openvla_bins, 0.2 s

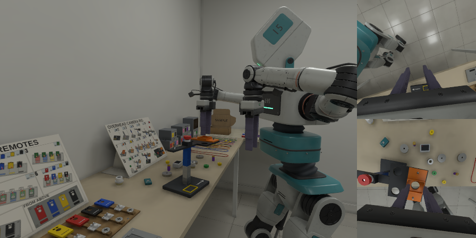R 139 69 1080, -1 100 9, 55 -7 83, 45. L 270 98 776, 1 99 12, -59 10 -80, 45. Base. Camera 429, 0 -99 -12

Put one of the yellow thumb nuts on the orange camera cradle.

137 119 140 129 93 124 81 128 128 128 128 128 128 89 128 128 128
